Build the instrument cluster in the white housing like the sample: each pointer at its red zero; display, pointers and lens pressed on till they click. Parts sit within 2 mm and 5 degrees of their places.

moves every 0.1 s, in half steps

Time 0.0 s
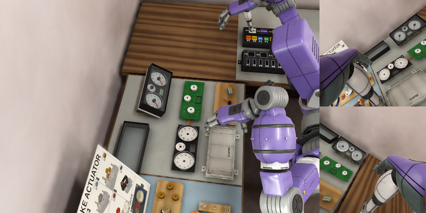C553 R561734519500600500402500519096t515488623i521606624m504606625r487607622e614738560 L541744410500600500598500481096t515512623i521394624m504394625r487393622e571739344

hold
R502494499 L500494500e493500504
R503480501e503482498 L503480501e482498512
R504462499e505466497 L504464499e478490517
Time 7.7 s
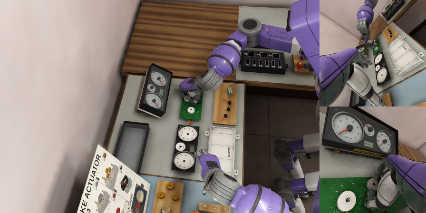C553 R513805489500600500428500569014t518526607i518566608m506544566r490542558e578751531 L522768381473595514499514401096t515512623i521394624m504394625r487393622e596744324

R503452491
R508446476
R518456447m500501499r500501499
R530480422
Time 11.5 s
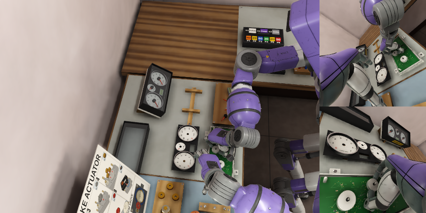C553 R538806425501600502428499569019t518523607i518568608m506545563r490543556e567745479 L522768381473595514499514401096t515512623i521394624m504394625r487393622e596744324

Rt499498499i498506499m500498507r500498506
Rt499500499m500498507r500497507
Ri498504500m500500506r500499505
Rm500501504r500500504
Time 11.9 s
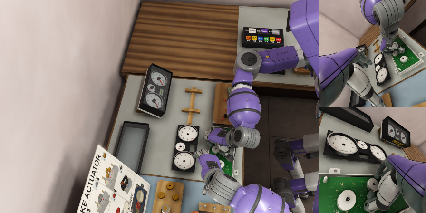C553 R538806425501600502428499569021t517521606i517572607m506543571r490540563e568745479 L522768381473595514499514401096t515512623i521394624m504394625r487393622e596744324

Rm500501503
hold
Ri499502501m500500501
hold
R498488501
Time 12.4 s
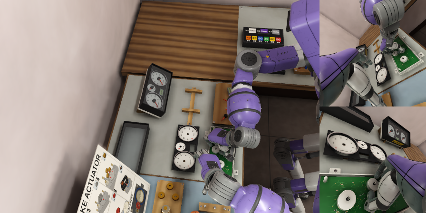C553 R538806425501600502428499569021t517522606i517572607m506543574r490541566e568745479 L522768381473595514499514401096t515512623i521394624m504394625r487393622e596744324

R498466501i499502501
R501446509500498500500i499500501
R507434524500492500500i500498500
R514442551500484500500
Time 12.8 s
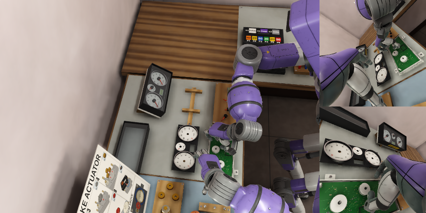C553 R538796427501600502426499567022t517522606i516573608m506543574r490541566e567739483 L522768381473595514499514401096t515512623i521394624m504394625r487393622e596744324

R524470580500474500500
R528490601500466500500t500503500i500498499e512448624
R530500610499464498500i500497499e528434633
R530500607499464498500t500501500i500498500
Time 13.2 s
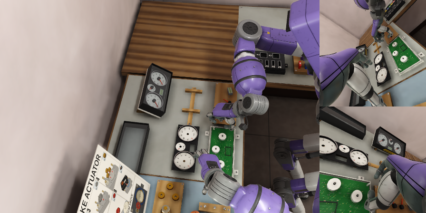C553 R544792447500600502413499549019t517524606i517571607m506543574r490541566e570729507 L522768381473595514499514401096t515512623i521394624m504394625r487393622e596744324

R533500608499464498500i500498500
R533502608499464498500t501505499i501495498m500500498r500500498
R532500606499464498500t500501500i500499500m500500501r500500501e584514638
R531500609500464500500t500503499i500496499m500500499r501500500e606518639
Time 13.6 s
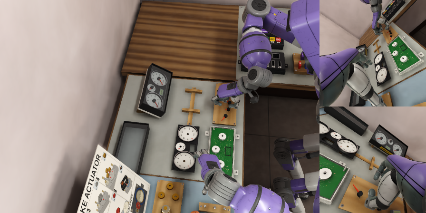C553 R551792470500600501403500523014t517526606i517567606m506543573r490541565e584728538 L522768381473595514499514401096t515512623i521394624m504394625r487393622e596744324

R531500609500466500500t500499501i500501501m500500501r500500501
R531504604499466498500t500502500i500497500
R530514600499468498500t500499501i499502501
R523526578500474500500
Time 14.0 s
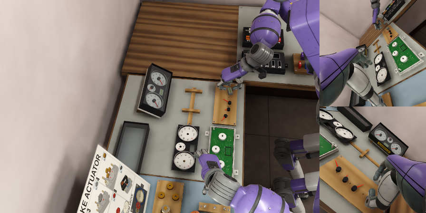C553 R557793492500600500400500498013t517527606i517566607m506543574r490541566e613734562 L522768381473595514499514401096t515512623i521394624m504394625r487393622e596744324

R514540546500484500500i500502500
R503538519
R500522507
hold
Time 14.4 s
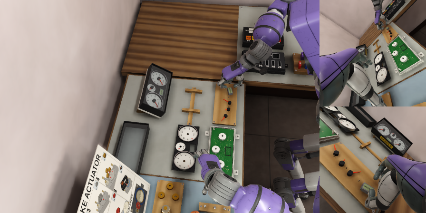C553 R559800498500600500400500491015t517526606i517568607m506543574r490541566e622739566 L521768381473595514499514401096t515512623i521394624m504394625r487393622e596744324

hold
hold
R500512500
R500526500
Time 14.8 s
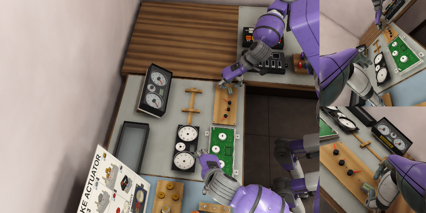C553 R559801498500600500400500491015t517526606i517568607m506543574r490541566e622739566 L522768381473595514499514401096t515512623i521394624m504394625r487393622e596744324

R502530499
R502528499e496506501
R500516500
hold
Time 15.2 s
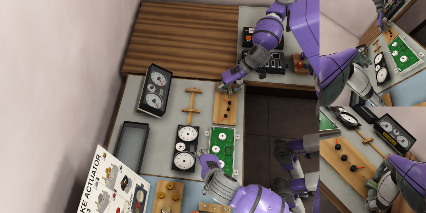C553 R559806498500600500400500491015t517526606i517568607m506543574r490541566e620741565 L522768381473595514499514401096t515512623i521394624m504394625r487393622e596744324

hold
Rt501503500i500498501
Rt501505500i500496501
Ri500495500
Ri501495500
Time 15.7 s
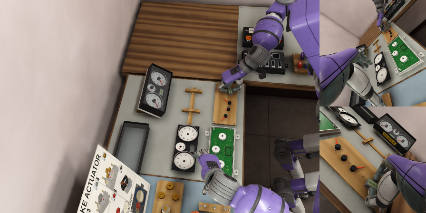C553 R559806498500600500400500491009t518530607i518564608m506543574r490541566e620741565 L522768381473595514499514401096t515512623i521394624m504394625r487393622e596744324

Ri501495500
Rt500501500i501495500
Ri500499500
Rt500502498i500497498m500500499
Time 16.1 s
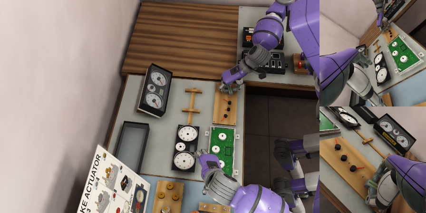C553 R559806498500600500400500491007t518531607i518561609m506543574r490541566e620741565 L522768381473595514499514401096t515512623i521394624m504394625r487393622e596744324

Rt501505497i501494496m500500497r500500497
Rt501508496i502491495
Rm500500497r500500497
Rt500509496i501490495m500500497r500500497
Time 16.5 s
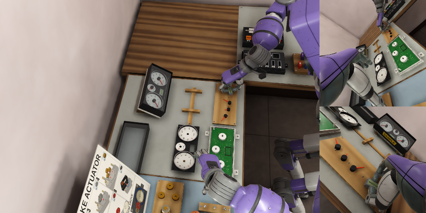C553 R559806498500600500400500491005t518532606i519561608m506543570r490541562e620741565 L522768381473595514499514401096t515512623i521394624m504394625r487393622e596744324

Rm500500497
Rm500500497r500500497
Rm500500497r500501497
R500498500
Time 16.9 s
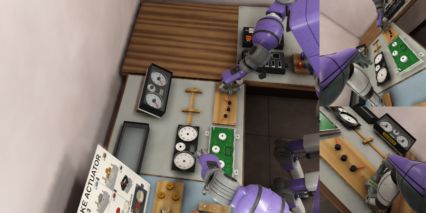C553 R559806498500600500400500491005t518532606i518561608m506544566r490541558e620741565 L522768381473595514499514401096t515512623i521394624m504394625r487393622e596744324

R500482500m500500497r500501498
R499462496
R497452473500502500500m500501498r500501498
R492454445500504500500
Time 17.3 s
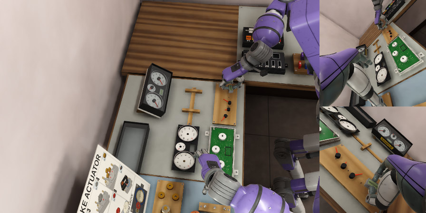C553 R559798495500600500400500492006t518532606i518561608m506544564r490542556e619738565 L522768381473595514499514401096t515512623i521394624m504394625r487393622e596744324

R488472420500508500500e400470451
R485490402502510499500e377472430
R485500395500510500500e376486414
R485502395500508500500e389494405
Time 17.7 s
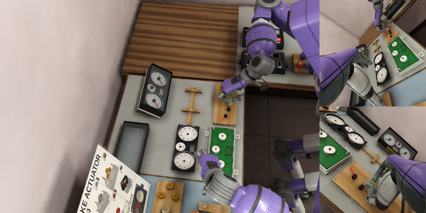C553 R556796474500600500400500499006t518532606i518561608m506544563r490543556e596733551 L522768381473595514499514401096t515512623i521394624m504394625r487393622e596744324

R487500393500508500500e400494396
R487498393500510500500
R487500393498510501500
R485502395498510501500
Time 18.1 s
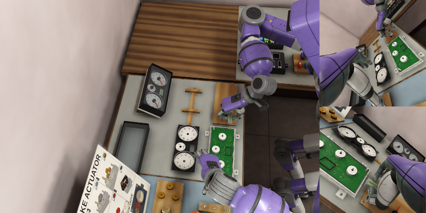C553 R553796452500600500400500506006t518532606i518561608m506544563r490543556e576732527 L522768381473595514499514401096t515512623i521394624m504394625r487393622e596744324

R485500395500508500500
R487500393500508500500
R486504399498510501500
R488512410498508501500e483526401
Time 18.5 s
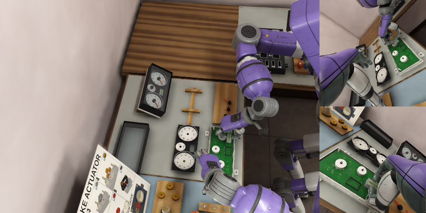C553 R550796429500600500401500513006t518532606i518561608m506544563r490543556e568734503 L522768381473595514499514401096t515512623i521394624m504394625r487393622e596744324

R491526436500504500500e489546433
R496534469500502500500e496554472
R499526491e499538491
hold
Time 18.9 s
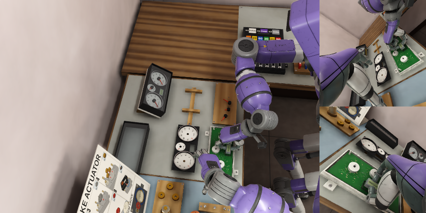C553 R549802423501600500401500515006t518532606i518561608m506544563r490543556e567743494 L522768381473595514499514401096t515512623i521394624m504394625r487393622e596744324

hold
hold
R498502501
R498504501497498499500e501520509
R500506500e501526509
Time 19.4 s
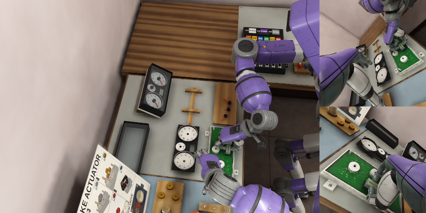C553 R549802423500600499401500514006t518532606i518561608m506544563r490543556e567745495 L522768381473595514499514401096t515512623i521394624m504394625r487393622e596744324

R501506502499498498500e502522506
R500508500499498498500e502516506
R500510500499498498500
L500500500
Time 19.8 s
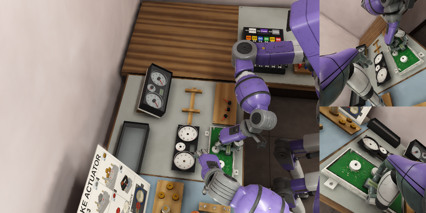C553 R549804423502600498401502513006t518532606i518561608m506544563r490543556e567749496 L522768381473595514499514401096t515512623i521394624m504394625r487393622e596744324

hold
hold
R500506500t500514492i503484491r500500501e501512502
R500512500t501521488i505478486e501522502
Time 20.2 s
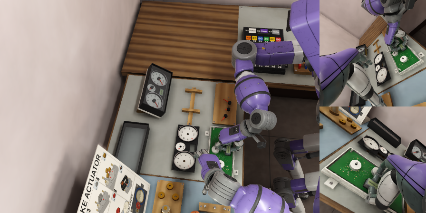C553 R549804423502600498401502513006t518532606i518561608m506544563r490543556e567750496 L522768381473595514499514401096t515512623i521394624m504394625r487393622e596744324

R500516500t501521487i504478485e503528501
R500520500t501522487r500500499e503528501
R501524502i504477485e503522501
R501528502t502522487m500501499
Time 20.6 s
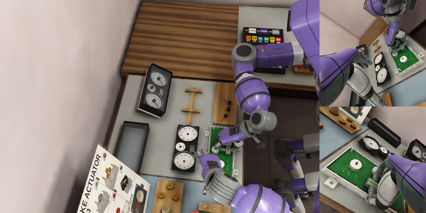C553 R549805423500600498401501513006t518532606i519561608m506544563r490543556e567753496 L522768381472595514499514401096t515512623i521394624m504394625r487393622e596744324

hold
R501528502
hold
hold
R501514502
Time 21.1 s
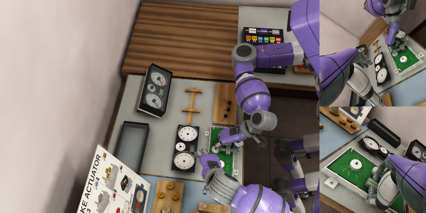C553 R549805423500600498401500513006t518532606i519561608m506545562r490543556e567753496 L522768381472595514499514401096t515512623i521394624m504394625r487393622e596744324

R501502502t502517491i503482490
R500500500t501506497i501493497
Rt500499500i500501500
R500502500
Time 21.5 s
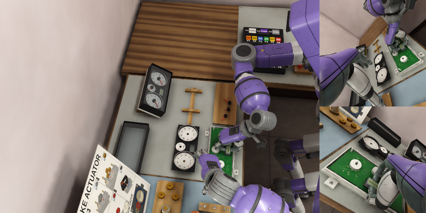C553 R549804423501600498401502513006t518532606i519561608m506545562r490543556e567753496 L522768381473595514499514401096t515512623i521394624m504394625r487393622e596744324

Rt499497500i500502500
Rt499497500i500502500
Rt500496500i500503500
Rt500498500i500504500
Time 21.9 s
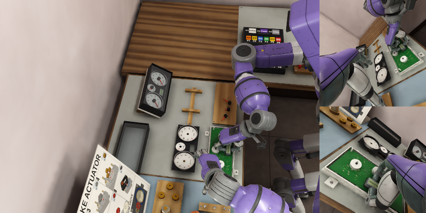C553 R549805423502600498401502513011t517528606i519563608m506545562r490543556e567753496 L522768381473595514499514401096t515512623i521394624m504394625r487393622e596744324

hold
Rt500501500
hold
hold
R498476501 L495508518501484497500t500497501i500502501m500501500r500502500
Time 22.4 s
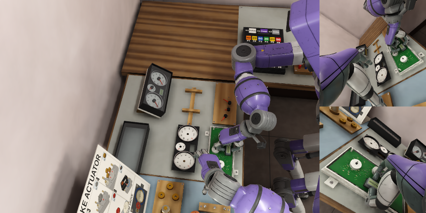C553 R549805423502600498401502513013t518528606i519566608m506545562r490543556e567753496 L522768381473595514499514401096t515512623i521394624m504394625r487393622e596744324

R500452507i499500500e497460507 L488518539502466492500t500487503i500507502m500504500
R506442534499508498500m500499504r500499504e499438527 L484526559501452487500t500495501i500503501m500502500
R511448564499516496500m500498507r500498506e504428550 L480532571503442486500t500503499i500499500
R515462591499522496500m500498507r500498508e513430570 L479534581504434485500m500499500
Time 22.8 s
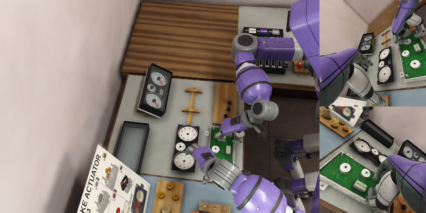C553 R550794430503600498402503518012t518528606i518566608m506544566r490541559e567742502 L518773392477597507532514406094t515506625i521398625m504396625r488395622e594745325

R517480606499526496500m500499507e521446579 L478534582504432485500
R518490610499528496500m500500505r500500504e529454587 L478534579503432486500
R519492612500528493500e537456588 L476536580503432486500
R517490613500528493500 L475532581504432485500
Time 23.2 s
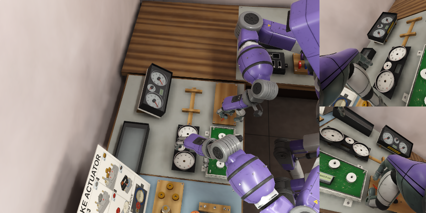C553 R554790453505600496407506537012t518528606i518566608m506543573r490540565e573731520 L514781409487599500575510434096t515511623i521397625m504396625r487395622e581749333

R518490610499528496500 L475534579506432487500
R518492610499528496500 L478542575503434486500
R517492602501526494500 L479544566501440487500
R515494584501520494500 L487548545502460492500
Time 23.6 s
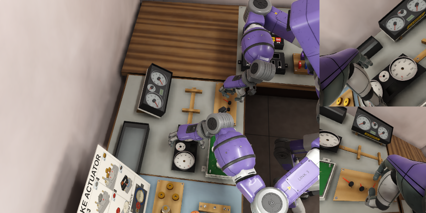C553 R558788476507600494417510555012t518528606i518566608m506543574r490541566e585730540 L509789425498600500597502476096t515511623i521397625m504396625r487395622e564755350

R511496560501514497500 L493548522499480496500
R507496532 L497534507499492498500
R501498509502502499500
hold
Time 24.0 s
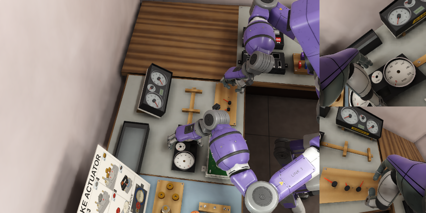C553 R560788485508599494421511560012t518528606i518566608m506543574r490541566e591730546 L509796428500600500599500485096t515511623i521397625m504396625r487395622e562759355

hold
L500514500
L500530500e502506496
L500536500
